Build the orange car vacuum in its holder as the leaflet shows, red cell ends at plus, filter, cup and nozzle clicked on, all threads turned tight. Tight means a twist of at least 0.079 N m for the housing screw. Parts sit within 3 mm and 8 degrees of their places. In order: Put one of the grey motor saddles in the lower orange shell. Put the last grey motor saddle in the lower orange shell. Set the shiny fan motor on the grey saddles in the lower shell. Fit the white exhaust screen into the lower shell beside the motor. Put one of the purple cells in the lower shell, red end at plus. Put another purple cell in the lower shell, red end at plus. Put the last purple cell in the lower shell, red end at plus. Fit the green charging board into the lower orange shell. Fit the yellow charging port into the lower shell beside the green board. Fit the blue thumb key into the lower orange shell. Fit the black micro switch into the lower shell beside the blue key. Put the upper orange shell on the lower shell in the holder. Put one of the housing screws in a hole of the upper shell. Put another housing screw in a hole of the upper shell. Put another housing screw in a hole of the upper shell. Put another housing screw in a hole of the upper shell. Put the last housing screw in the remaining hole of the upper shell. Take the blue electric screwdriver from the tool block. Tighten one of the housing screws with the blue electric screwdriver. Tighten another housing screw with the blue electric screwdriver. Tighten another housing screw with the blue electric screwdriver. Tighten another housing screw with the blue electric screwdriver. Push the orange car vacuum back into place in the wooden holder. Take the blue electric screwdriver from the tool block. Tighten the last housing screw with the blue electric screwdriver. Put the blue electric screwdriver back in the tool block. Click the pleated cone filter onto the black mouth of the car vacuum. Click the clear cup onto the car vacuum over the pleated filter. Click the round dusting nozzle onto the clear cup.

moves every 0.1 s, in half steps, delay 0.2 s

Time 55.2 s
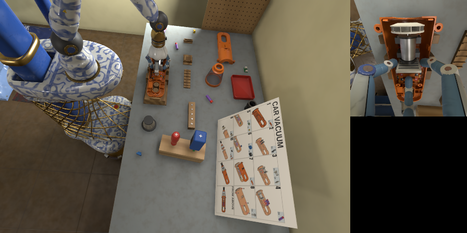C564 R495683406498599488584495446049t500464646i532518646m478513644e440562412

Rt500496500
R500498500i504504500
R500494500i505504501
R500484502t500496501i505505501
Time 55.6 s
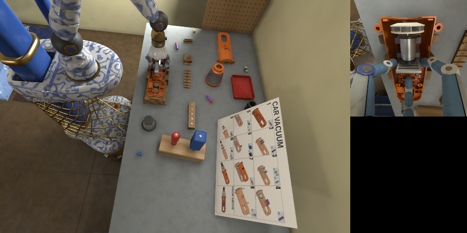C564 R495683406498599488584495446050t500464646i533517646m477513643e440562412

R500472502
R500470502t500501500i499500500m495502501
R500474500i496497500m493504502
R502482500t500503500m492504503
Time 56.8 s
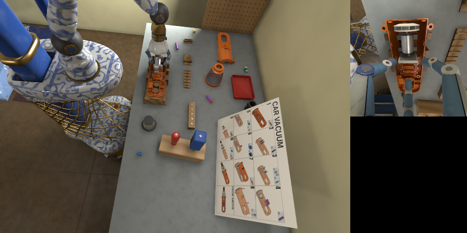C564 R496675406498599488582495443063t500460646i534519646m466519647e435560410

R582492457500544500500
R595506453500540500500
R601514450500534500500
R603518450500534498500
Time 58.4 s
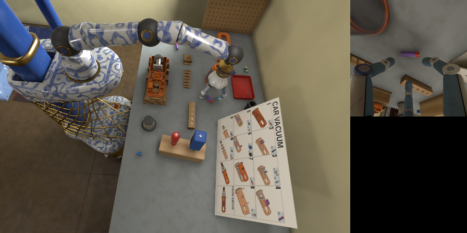C564 R561688374487599493507493400068t500458646i536521646m464521647e489619394

hold
hold
hold
R500506498500502500500
R498516496500504500500
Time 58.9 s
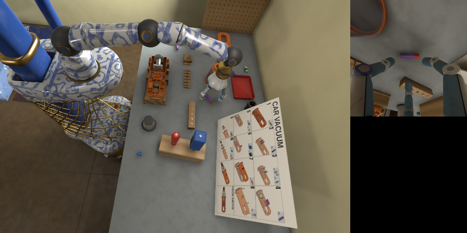C564 R561689374488599493507493400068t500458646i536521646m464521647e489620394

R496526496500506498500
R496532496500508498500
R496528496
R498524496
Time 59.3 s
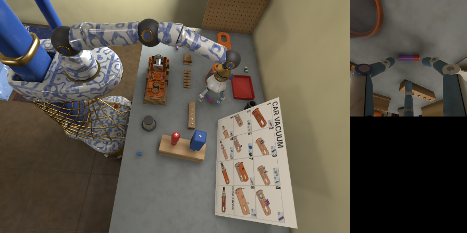C564 R560693373488599493503493400068t500458646i536521646m464521647e489619394

R498516498
R500508498
R500506500
hold
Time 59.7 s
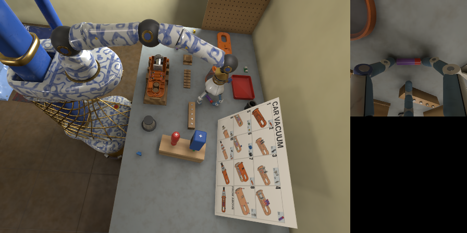C564 R560698373488599493502493400067t500458646i536521646m464521647e489620395

Ri501501501
hold
Rt500502501i499499501m502498500
Rt500504500i496497500m504497500
R498506498t500505500
Rt500505500i496497500m504498500
Rt500505500i496497500m504498500
Rt500505500i496497500m504498500
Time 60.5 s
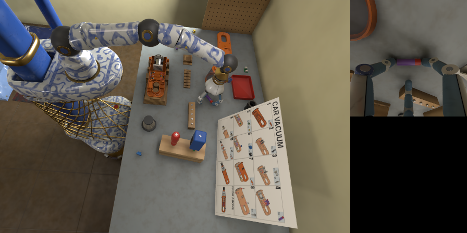C564 R560698373489599494502494400062t500460646i533520646m467519647e489620395

Rt500505500
Rt500501500i499499500
Rt500505499i495497499m505497499
Rt500507498i492495497m508496497
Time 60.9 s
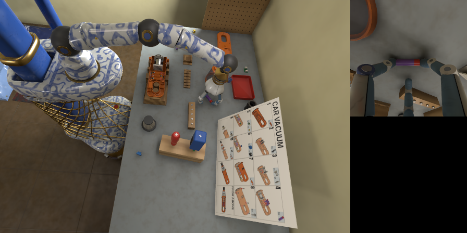C564 R560698373489599494502494400055t500462647i531518646m471517647e489620395

Ri492495498
R498500498t500508498i493494498m505497498
R498494496i495493499
R496480498498498500500i495492498
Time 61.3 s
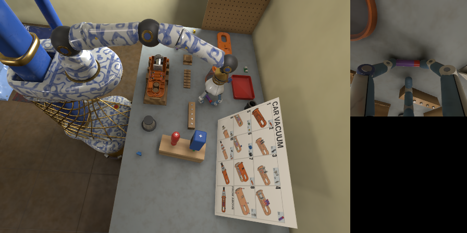C564 R560698373489599494502494400048t500463646i528519646m477513644e489620395

R490466503498496500500
R471460509500488498500
R447460514500478496500
R420462523499466494500
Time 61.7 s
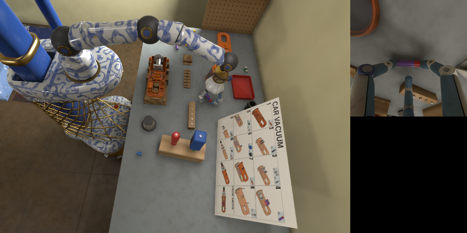C564 R559694373489599493503493400046t500464646i528519646m479512644e488616396

R404466527499458494500
R396470528497456494500t500507499i495491498
R397470530498456496500
R397470530498456496500
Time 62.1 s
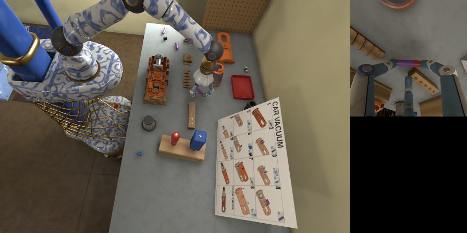C564 R543686377495599491526492404046t500464646i528519646m479512644e475590405

R397470530496456496500
R397472530494456497500
R398472528494456497500
R398476528494456497500
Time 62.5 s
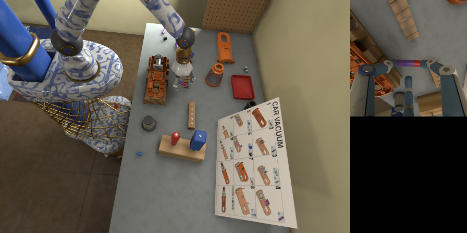C564 R521680383504599488556488418046t500464647i528519646m479512644e454570408

R404484527492458497500i495490497
R438504517494472501500
R471522507498486502500
R490522503
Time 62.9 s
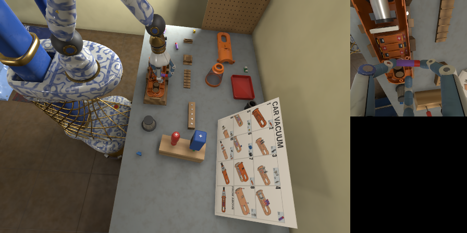C564 R499675389513598486579481441046t500464647i528518646m479512644e432558405

R496510500
R500502500500500500500
hold
R500500500
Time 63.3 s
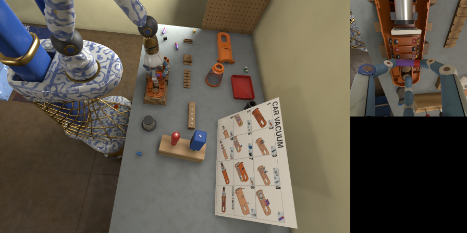C564 R495679390513598486582482447046t500464647i529518646m479512644e431558405

hold
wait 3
R500504500498498500500
R502508500
R502510500498498502500
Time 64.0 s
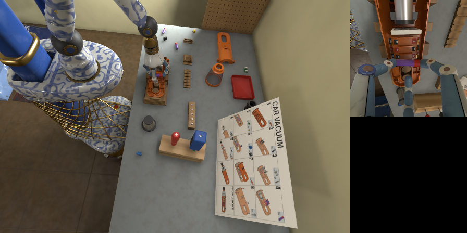C564 R495679390513598486583481447046t500464647i529518646m479512644e431558405

R502510500
R500512500500498500500
R498514500
R496514498
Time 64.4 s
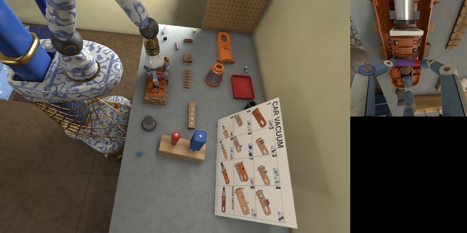C564 R496681390512598485584482448046t500464646i529518646m479512644e433559406

R494512499i491494498
R492510497498500500500
R492510497498500502500
R496512496499500508500t500501500i492489497
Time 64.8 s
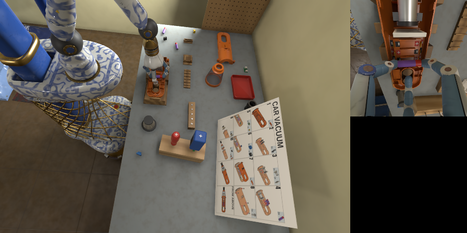C564 R494682391512598486584483448045t500468645i530521646m479512644e433559406

R500512498498498514500
R502512498498498516500
R502510498500500514500
R502508498499500510500i492488497
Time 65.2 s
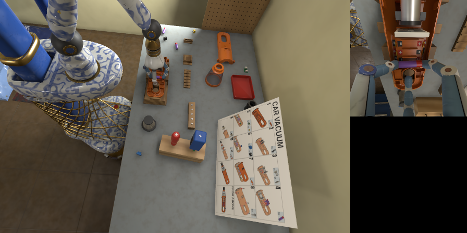C564 R494682390504599486585489449045t500470644i530522647m479512644e436560406

R498504498499500506500
Rt500505499i494490498
hold
hold
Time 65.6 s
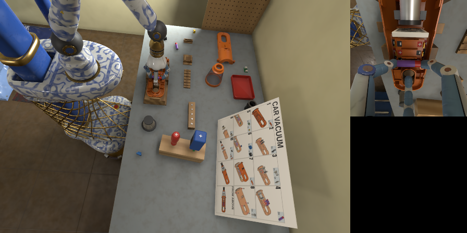C564 R494683390498599486586494448046t500465646i529520645m479512644e440561407

Rt500503499i497495499
Rt500500499i499500500
Rt500499500i501500500m499501500
R498506500t500498500i501500500m498501500
Rt500497500i502500500m497502500
Rt500496500i503501500m497502500
Rt500495501i504501501m497502500
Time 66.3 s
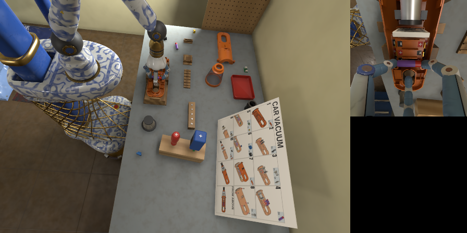C564 R494683390498599486586494448048t500465645i529521645m479512644e440561407

Rt500494501i505502501
Rt500493501
Rt500492502i506502502
Ri507503502
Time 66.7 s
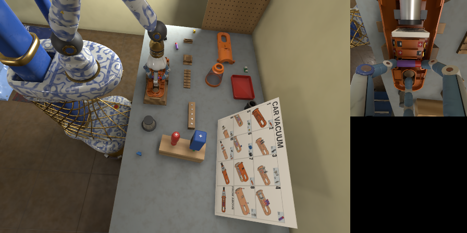C564 R494683390498599486585495448051t500464645i530521645m475514644e440562407

Rt500491502
R496500500i508504502
R496496500t500490502
R498488502t500489502i509505502
R498476502
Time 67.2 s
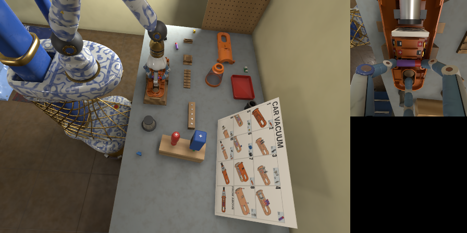C564 R494683390497599486585495448053t500463645i531521645m475515644e440561407

R498470502i504503500
R498472502t500503499i497498499m494503501
R500482502t500506499i495496499m492504502
Rt500506500i496495500m492504503
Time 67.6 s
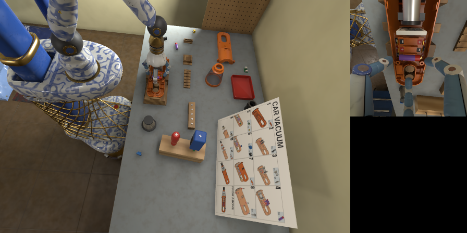C564 R494678391497599485586495448065t500453647i539525647m475515644e437560406

R500498500m495503502
hold
Rt500501500
R500494504500494502500t500498500i502501500m497502500
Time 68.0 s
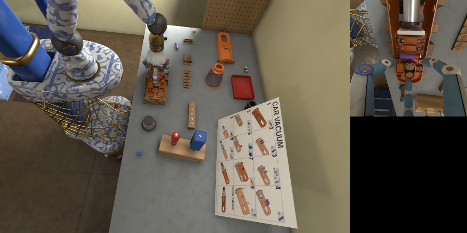C564 R494676391497599485586495449063t500460647i535520647m467519647e435559406

R497484510500482504500
R496478533502468504500
R499478564503454506500
R504484590505450508500
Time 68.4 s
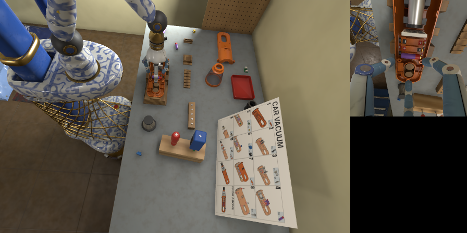C564 R494674393497599485590496457067t500458647i536521647m464520647e434559405

R510496610507454505500
R513508617506458503500
R516512621506462503500e525516545
R518514621506464503500
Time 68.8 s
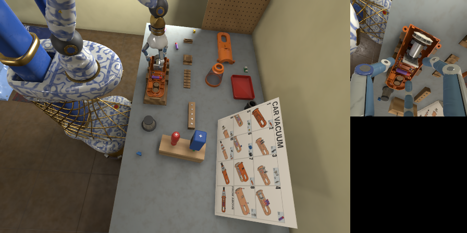C564 R495672413498599488600501491068t500458647i536521647m464521647e432559408

R518514623508464503500
R518514623508462501500
R518514621508464501500
R516514623506464501500
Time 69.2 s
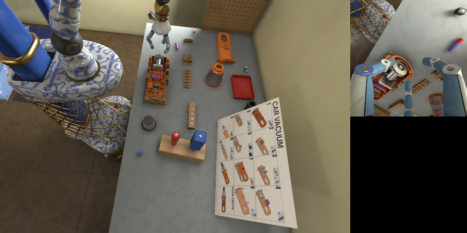C564 R498675440498600491598504519068t500458647i536521647m464521647e438563418

R518514621506462499500
R518514623508462499500
R518516623508464499500
R518520621508464499500
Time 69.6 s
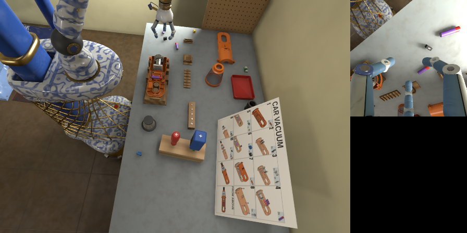C564 R501678467499600494589504546068t500458647i536521647m464521647e445570429

R517526617508464499500
R514534591506472499500
R510540549504486498500
R504534518504496498500
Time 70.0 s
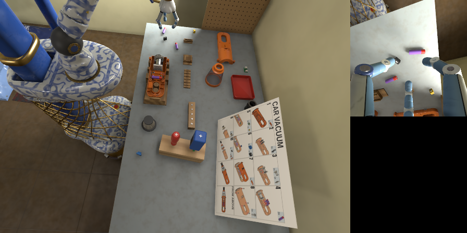C564 R504683493499600498573502568068t500458647i536521647m464521647e453582440

R501520506
R502510502502500500500
hold
R500500498
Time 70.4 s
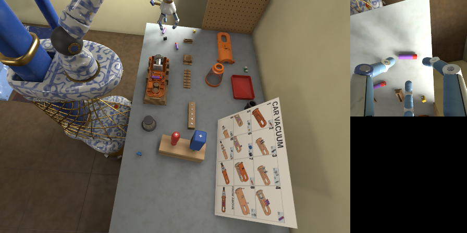C564 R505689497499600500570501571068t500458647i536521647m464521647e455588444

hold
hold
hold
R502508498
R504516496500502500500
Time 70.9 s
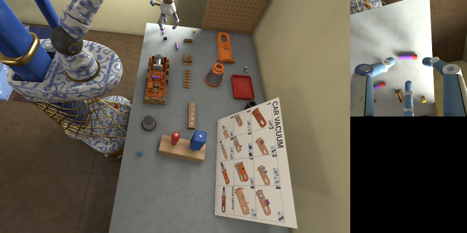C564 R505689497499600500570500571068t500458647i536521647m464521647e455588444

R504528496
R504534496500504498500
R504532498
R502526498
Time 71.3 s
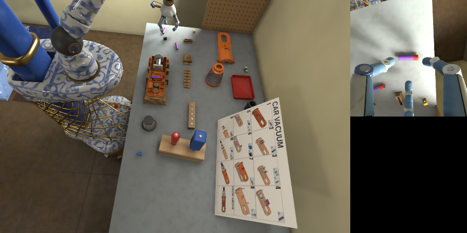C564 R506693496499600500571501571068t500458647i536521647m464521647e457590445

R502516500
R500508500
hold
hold
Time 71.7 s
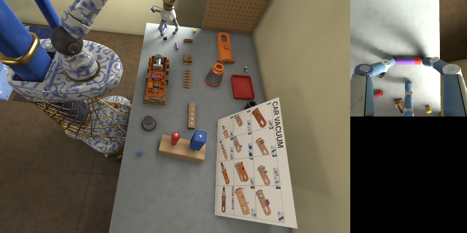C564 R506698496500600500572500569068t500458647i536521647m464521647e458592446

Rt500505500i496497500m504498500
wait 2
R500508500t500506500i496498500m504497500
Ri496498500m504497500
Rt500506500i496498500m504497500
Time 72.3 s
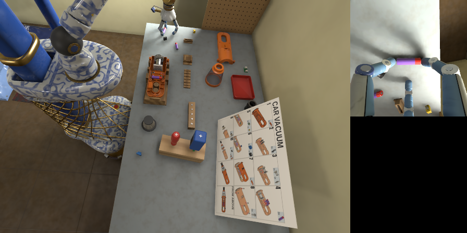C564 R506698496500600500572500569063t500460647i534519646m466520647e458592446

Ri496498500m504498500
Rt500506499
Rt500504499i497498499m502499499
Rt500507498i493496498m506497498
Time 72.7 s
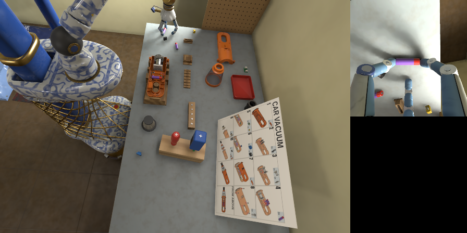C564 R506698496500600500572501569057t500461647i531518647m470517647e458592446

Rt500508498i491495498m507496498
hold
R502504500i493494498m504498499
R502498500t500508498
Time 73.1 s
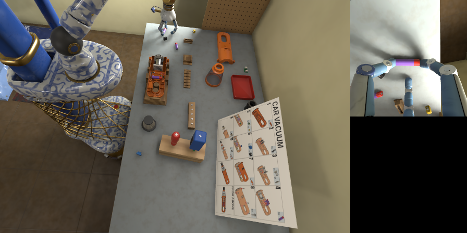C564 R506698496499600500572501570050t500462646i528518646m475514645e458592446

R502488498
R500474496500502500500t500508499i495492498
R498464480500510500500
R495460458500520498500
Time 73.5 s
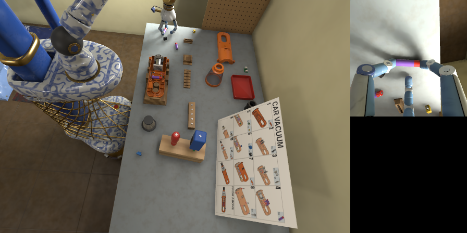C564 R506697496500600500572500570046t500464646i527519646m479512644e457592446

R493462434498530496500i496490498
R490466413496540496500
R489470403496546498500
R487470399498548498500
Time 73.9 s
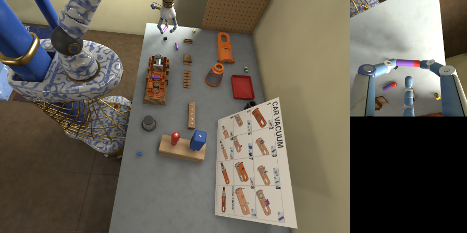C564 R505689487501600499581499559046t500464647i527519646m479512644e453583440

R487470399498548496500
R488472397496548496500
R489472399496548496500
R489472399497548494500
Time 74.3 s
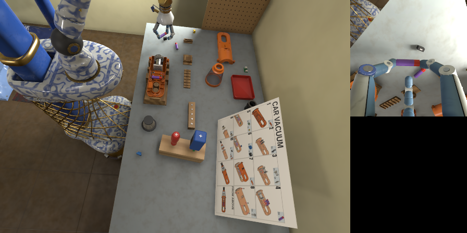C564 R503683466504600497596497527047t500464647i528518646m479512644e446571431

R488470397497548494500
R488470397498548496500
R489472399498548496500
R489472399497546494500
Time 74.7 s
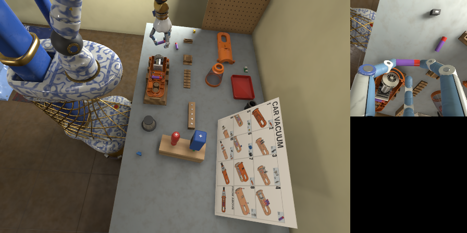C564 R501677443507600494599493491047t500464647i528518646m479512644e438563421

R484472395497544492500
R480474394495538492500
R482492397493528493500
R489522401493514493500
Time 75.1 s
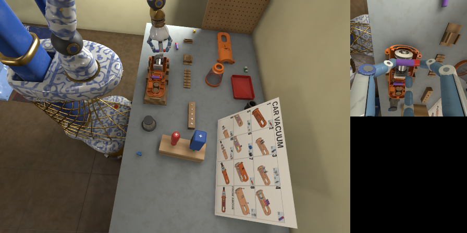C564 R498670421509599491590488458047t500464647i528518646m479512644e430558411

R498542426493504495500
R502544462
R503534490e527510521
R502520498
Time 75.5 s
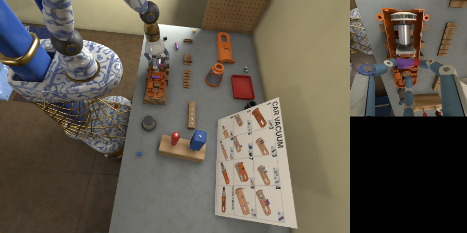C564 R496674400513598486583482447047t500464647i528518646m479512644e427557406

R500508500
hold
Ri496490498
hold
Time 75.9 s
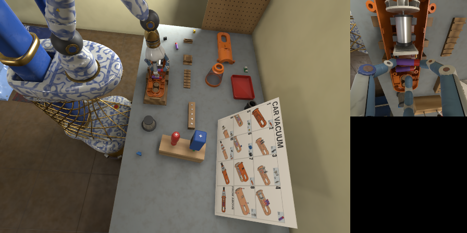C564 R496679399513598485583481447047t500464647i528518646m479512644e431558409

hold
hold
hold
hold
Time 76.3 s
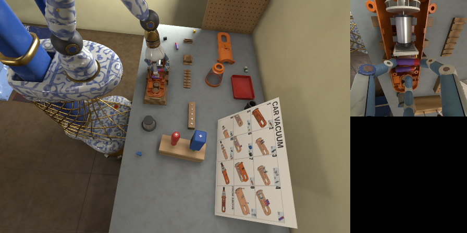C564 R496679399513598485583481447047t500464647i530517647m479512644e431558409

R500506500500498500500
R500514500500496498500i493491497
R498516500
R496514498
R496510498
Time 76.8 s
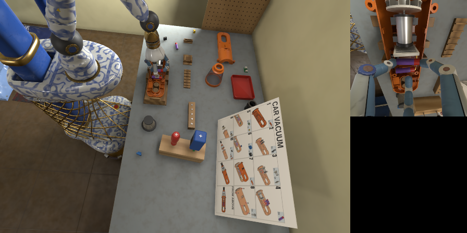C564 R496680399513598485584481448047t500464647i530517647m479512644e432559409

R494510499498500500500
R492508499498500502500
R492508497498500504500
R496508496499500508500t500502500i490490497
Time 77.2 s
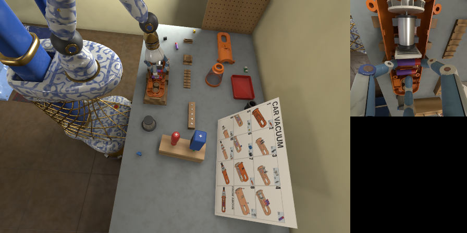C564 R495681399513598486584481449046t500467645i531519647m479512644e432559410

R498510498499498512500
R502506498500498514500
R502504500500500516500
R502504500499500512500
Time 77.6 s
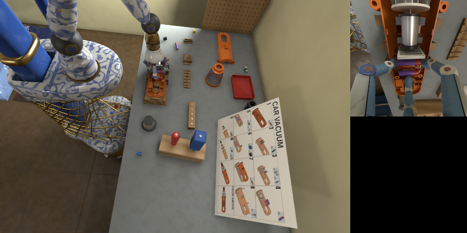C564 R494682399507599486585487449047t500466646i531520647m479512644e435560410

R500504500501500506500
R498504498500500504500
hold
Ri493489497
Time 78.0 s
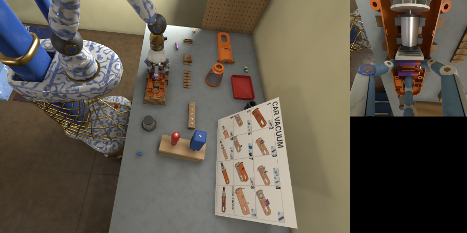C564 R495683399499599486586493449047t500465646i529519646m479512644e439561411

hold
Rt500504499i494493498m501501500
Rt500501500i498497500m500501500
Rt500499500i500500501m499500500
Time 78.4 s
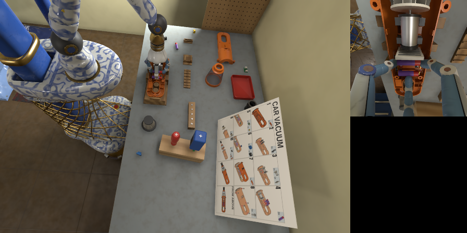C564 R495683399499599486586494449047t500465646i529519646m479512644e439561411

Rt500499500i501501500m498500500
Rt500498500i502501500m497501500
Rt500497500i502501500
Rt500494500i504501500m496502500
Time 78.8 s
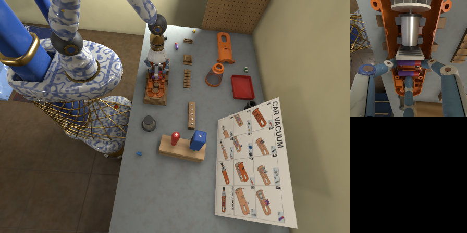C564 R495683399499599486586494449049t500465646i530521646m478513644e439561411

Rt500493500i505502500
Rt500492501i505502501
Rt500491501i506502501
Ri506503501
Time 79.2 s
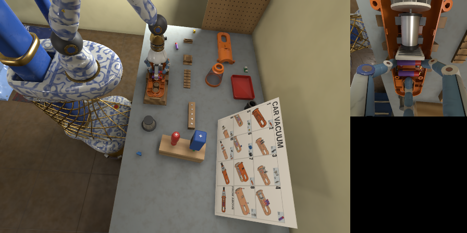C564 R495683399498599486586494449052t500464645i531521645m475515644e439562411

Rt500490501i507503501
Rt500489502i507504502
R498496502t500489502
R498490502t500488502i508505502
